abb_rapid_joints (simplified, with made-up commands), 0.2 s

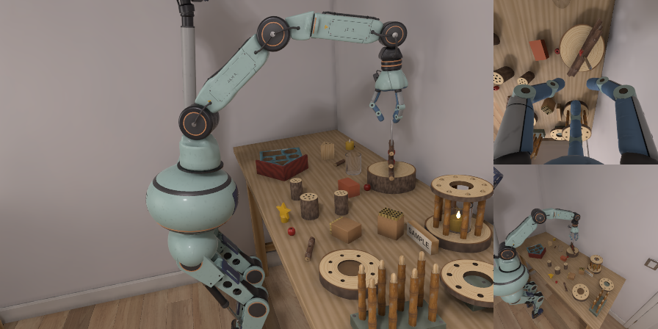R joints 12 35 60 2 76 11, 589 -124 258, 1 0 -100, 92 -40 1, 40, tips 0 -28 147, 24 14 147, -24 14 146. Torso joints 261. Base. Camera 93 -1233 584, 1 94 -35, 99 -6 -12
MoveAbsJ [12.3,34.7,60.1,2.2,76.2,10.7], v10, fine, tool0;
g_MoveTo 39.7;
Set_thumb [0.0,-27.9,146.6];
Set_index [24.0,14.1,146.7];
Set_middle [-24.0,13.8,146.2];
Set_torso [260.9];
Set_base [0.0,0.0,0.0];

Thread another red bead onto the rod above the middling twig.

MoveAbsJ [15.7,30.8,68.2,2.8,72.2,7.6], v300, fine, tool0;
Set_thumb [0.0,-27.6,146.0];
Set_index [24.0,14.2,146.5];
Set_middle [-23.6,14.3,146.2];
Set_base [0.0,-0.2,0.0];
